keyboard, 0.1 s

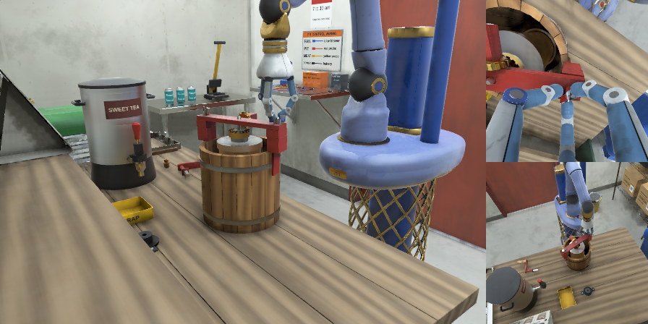R 77 176 927, 1 100 -1, 55 -1 -83, 16, tips 0 -15 143, 14 6 144, -15 9 144. Base. Camera 1266, -1 31 95, 100 2 0

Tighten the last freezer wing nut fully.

> e4 z4 thumb 0 -9 5 index 14 9 8 middle -14 8 8
